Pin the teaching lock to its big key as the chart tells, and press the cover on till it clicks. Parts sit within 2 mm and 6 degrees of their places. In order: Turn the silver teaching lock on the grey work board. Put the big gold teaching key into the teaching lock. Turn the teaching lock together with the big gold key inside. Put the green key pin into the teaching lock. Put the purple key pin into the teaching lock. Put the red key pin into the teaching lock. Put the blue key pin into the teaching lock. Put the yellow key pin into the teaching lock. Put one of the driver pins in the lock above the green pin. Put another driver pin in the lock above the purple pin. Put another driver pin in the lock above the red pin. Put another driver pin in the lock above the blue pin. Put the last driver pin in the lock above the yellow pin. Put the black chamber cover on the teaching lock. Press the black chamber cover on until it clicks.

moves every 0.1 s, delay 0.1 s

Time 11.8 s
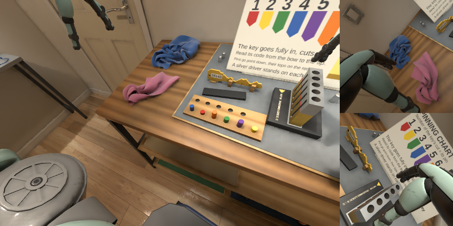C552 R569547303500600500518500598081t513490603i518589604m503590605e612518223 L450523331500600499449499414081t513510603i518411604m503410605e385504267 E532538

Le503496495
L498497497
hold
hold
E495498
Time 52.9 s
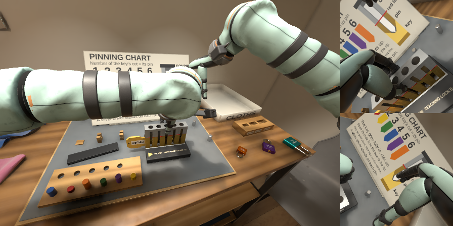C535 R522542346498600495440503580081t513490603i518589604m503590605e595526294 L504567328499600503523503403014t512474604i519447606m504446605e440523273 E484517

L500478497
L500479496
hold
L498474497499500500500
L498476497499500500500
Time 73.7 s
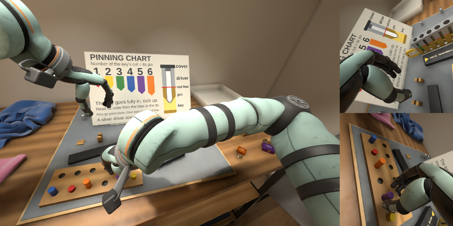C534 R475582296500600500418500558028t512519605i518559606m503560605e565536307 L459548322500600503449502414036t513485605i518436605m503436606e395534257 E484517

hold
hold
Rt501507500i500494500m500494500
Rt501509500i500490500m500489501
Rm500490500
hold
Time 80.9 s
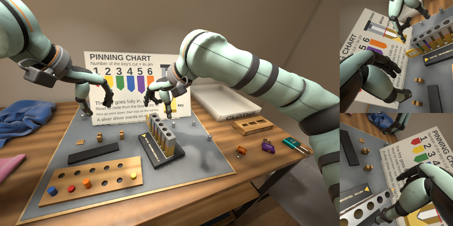C534 R496554334500600505418497557057t513492604i513587604m505536567e584532302 L459548322500600503449502414036t513485605i518436605m503436606e395534257 E484517

Rm500501496
Ri500501500
hold
hold
R496500495t500507501i500497501 L492489507503498502500
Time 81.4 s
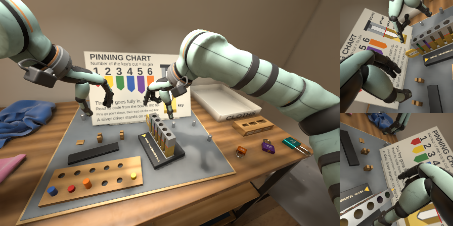C534 R496554334500600505418497557061t513490603i513590604m505537562e584532302 L459548322500600503449502414036t513485605i518436605m503436606e395534257 E484517

R491503490t500510499i500492502 L485482515506496504500
R487506486499500500500t500513494i500489497 L489487510505497503500
R483508483t500514487i500487491 L496495502
R479509479499500499500t500510488i500488486 L499498499
R477511477t500510492i500491490
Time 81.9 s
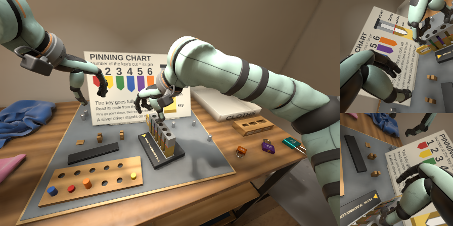C534 R487559326501600504418498557033t514509593i513571596m505537562e578531304 L454543327496600509452506413036t513485605i518436605m503436606e396532257 E484517

R476511476499500500500t500510497i500491495
R476511476t501511499i501490499
R476512475499500500500t500503500i500495500
R476512476499500500500i501495500
R476512476499500500500i501496500
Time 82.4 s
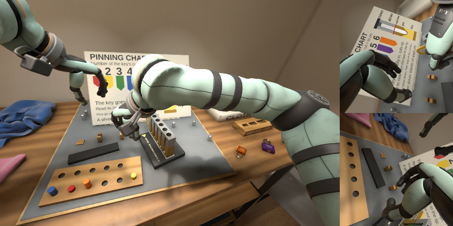C534 R474566313501600502418500558018t514518591i514560592m505537562e566531306 L454543326496600509452506413036t513485605i518436605m503436606e396532257 E484517

R476512476499499500500t500501500
R476511476499499500500t501504500
R476511476499500500500t501501499i500498499
R476511476499500500500t501505498i501494498m500500498
R476511476499500500500t500501500i500499500m500499500
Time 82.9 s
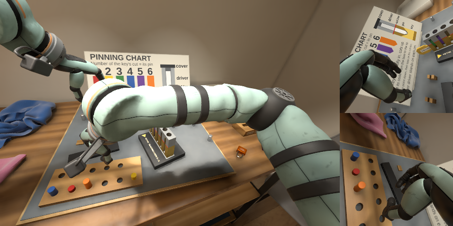C534 R460574300502600500418502557012t514521590i515555591m505537562e550532306 L454543326496600509452506413036t513485605i518436605m503436606e396532257 E484517

R478510478499500500500t500504499i500497499m500500499
R481510480499500500500t500500501i499504501m500500501
R485509484
R489508487499500501500
R494509492
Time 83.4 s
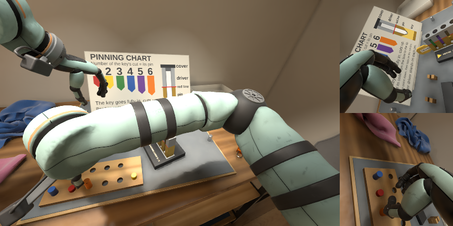C534 R450580290503600498418503557012t514523590i514557591m505537562e538534304 L454543327496600509452506413036t513485605i518436605m503436606e396532257 E484517

R498509496
R500504498
hold
hold
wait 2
R502499500
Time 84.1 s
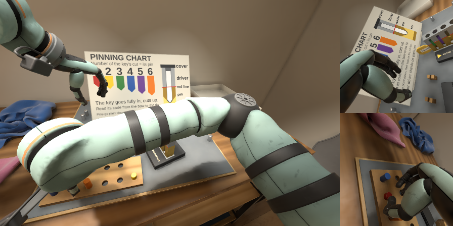C534 R449582290502600498418503557012t514522590i514557591m505537562e537535304 L454543327496600509452506413036t513485605i518436605m503436606e396532257 E484517

L502499499
hold
L502498499
hold
R501498500
R501501500
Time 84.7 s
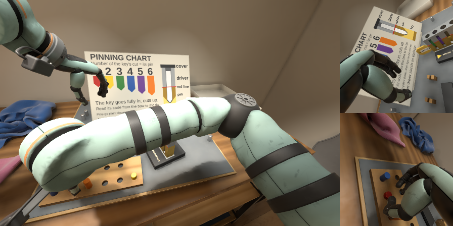C534 R449582290502600498418503557012t514522590i514557591m505537562e537535304 L455543327496600509452506413036t513485605i518436605m503436606e396532257 E484517

R501506499
R502510499
R502511500
R501508500501500500500
R501503499
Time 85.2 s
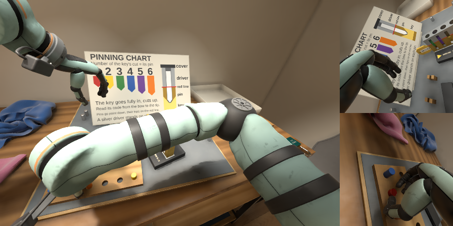C534 R449588290502600498418503557012t514522590i514557591m505537562e537539305 L455543327496600509452506413036t513485605i518436605m503436606e396532257 E484517

hold
hold
Rt500505500i500495500
hold
hold
Ri500495500
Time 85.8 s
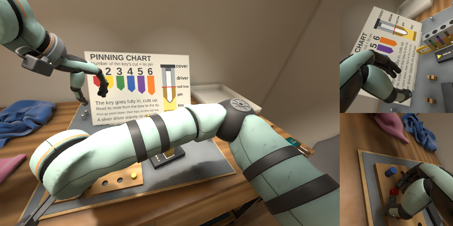C534 R449588290502600499418503557006t514526590i515553591m505537562e537539305 L455543327496600509452506413036t513485605i518436605m503436606e396532257 E484517

hold
Rt500498500i500499500
Rt500500499i500499499m500500499
Rt501503498i501497498m500500497
Rt501503498
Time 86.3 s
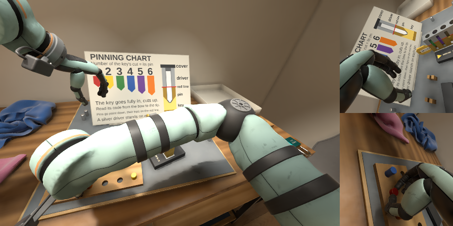C534 R449588290502600499418503557005t514526590i515551591m505537562e537539305 L455543327496600509452506413036t513485605i518436605m503436606e396532257 E484517

Rt501504499i501495499m500500497
Rm500500497
hold
Ri500495498m500500497
R501497499
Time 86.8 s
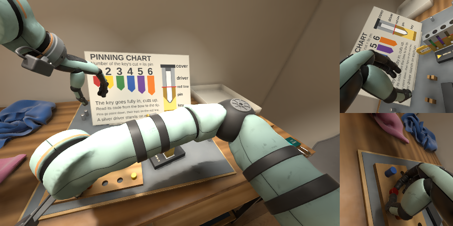C534 R449588290502600499418503557003t515527590i516549592m505537557e537539305 L455543326496600509452506413036t513485605i518436605m503436606e396532257 E484517

R501495499m500500498
R503488500t500504498m500500498
R504480501
R512477507
R524479517i501496498m500501499
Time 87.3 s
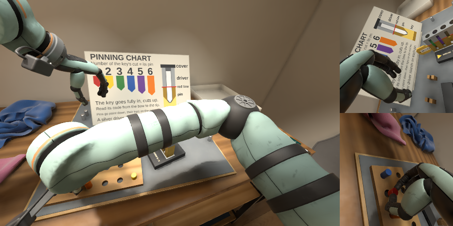C534 R450582291502600499418503557003t515527590i515549592m505537554e540534305 L455543326496600509452506413036t513485605i518436605m503436606e396532257 E484517

R534481525
R539480529
R541479530
R541479531
R541479531499500499500
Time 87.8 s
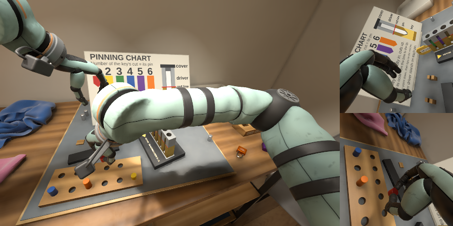C534 R470571306502600499418502557004t515527590i515549592m505538553e564532306 L455543326496600509452506413036t513485605i518436605m503436606e396532257 E484517

R541478531
R541478531
R541479531
R538482528
R531486523
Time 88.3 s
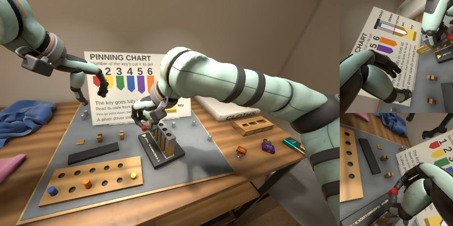C534 R492560324502600498418503557004t515527590i515549592m505538553e584531301 L455543327496600509452506413036t513485605i518436605m503436606e396532257 E484517

R520494514
R509503506
R502506501
hold
hold
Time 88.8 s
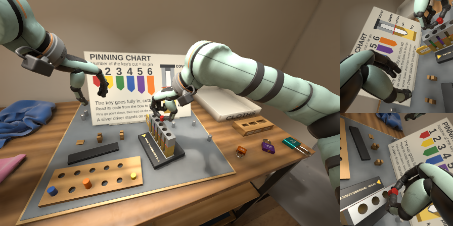C535 R500560329502600498418503557004t515527590i515549592m505538553e588532300 L455543327496600509452506413036t513485605i518436605m503436606e396532257 E484517

hold
hold
hold
R499499498
hold
hold
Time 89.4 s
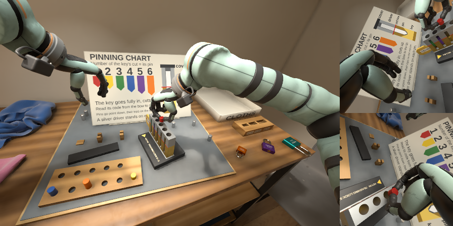C534 R499560329503600498418503557004t515527590i515549592m505538553e588532300 L455543327496600509452506413036t513485605i518436605m503436606e396532257 E484517

R500498499
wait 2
R500500499501501502500
R500501499501501504500
R500503500501500506500
R500504500502499507500
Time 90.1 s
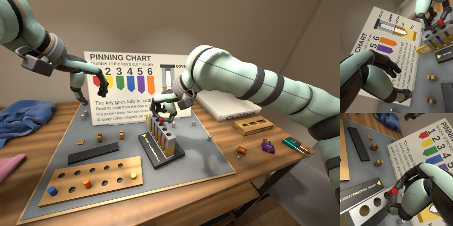C534 R499561329497600499418498558004t515527590i515549592m505538553e590534300 L455543327496600509452506413036t513485605i518436605m503436606e396532257 E484517

R501504500502500506500
R501504499
R500504498
R499504499
R499502499
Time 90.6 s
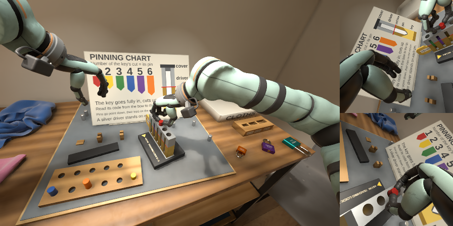C534 R499565330492600500419493558004t515527590i515549592m505538553e592537299 L455543327496600509452506413036t513485605i518436605m503436606e396532257 E484517

hold
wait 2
Rt500502500i500498499
Rt500501500i500499500
Rt500499500i500501500
Rt500498500i500502500
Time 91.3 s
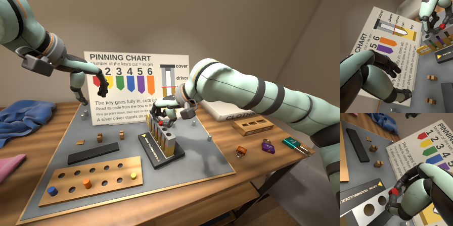C534 R499565330492600500419493558005t514527591i515550592m505538553e592537299 L455543327496600509452506413036t513485605i518436605m503436606e396532257 E484517

Rt500497500i500502500
Rt500497500i500503499
Rt500496500i500505500m500499503
Rt500498500i499505500m500499506
Rm500499506
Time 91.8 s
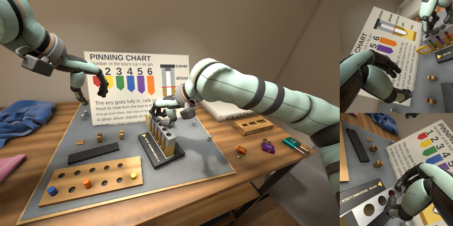C534 R499565330492600500419493558011t514522590i515555592m505537555e592537299 L455543327496600509452506413036t513485605i518436605m503436606e396532257 E484517

Rm500500505
R500497499m500500504
R500495499
R500489499
R500480499
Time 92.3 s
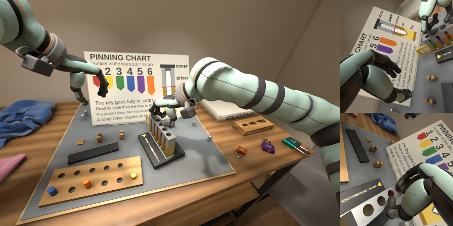C534 R499564330492600501419493558012t514522590i514557592m505536562e592536299 L455543327496600509452506413036t513485605i518436605m503436606e396532257 E484517

R500480498
R500489498
hold
hold
hold
Rt500498504i500503505m500500504
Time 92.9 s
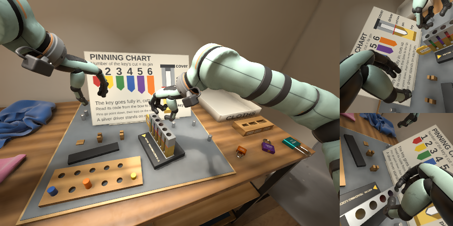C535 R499558330492600500419493558012t514522590i514557592m505536562e591534299 L455543327496600509452506413036t513485605i518436605m503436606e396532257 E484517

Rt500490511i500513512m499502518
Rt501478513i501524512m498519535
Rt500474509i503524507m498546537
Rt499479502i504517500m499545523
Rt498489499i503508499m500534506
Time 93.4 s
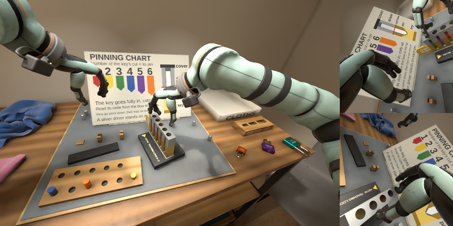C534 R499558330492600501419493558072t514495605i516586605m503574606e591534299 L455543327496600509452506413036t513485605i518436605m503436606e396532257 E484517

Rt498495498m500516499
hold
Rt500498500
Rm500501500
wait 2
R494498494500499500500t500509501i500497501m500495500 L493498502498499501500
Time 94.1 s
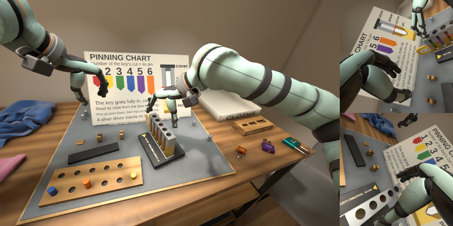C534 R499558330492600500419493558081t513489603i518589604m503590605e591534299 L455543327496600509452506413036t513485605i518436605m503436606e396532257 E484517

R487498489t500514501i500491501m500490500 L487498505497498502500
R479499484500499499500t500515501i500489501m500487500 L491499503498499501500
R473500479500498499500t500513500i500488500m500487500
R469501476501497499500t500513500i500489499m500487500 L499498499
R467503475500497499500t500513500i500489500m500488500
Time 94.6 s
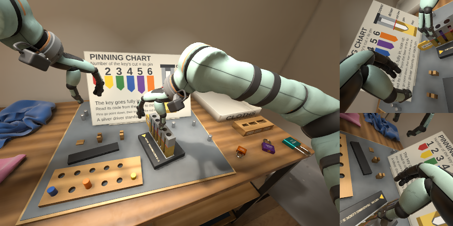C534 R488558322493600500417494555055t513507604i518575605m503574605e581532303 L451544328495600505453502412036t513485605i518436605m503436606e396532257 E484517

R466505475500498499500t500506500i500488500m500488500
R467508475500498499500t500504500i500493500m500495500
R467509474500497499500t500503500i500495500m500495500
R467510474500497499500i500497500
R467511474500498499500t500503500i500497500m500498500
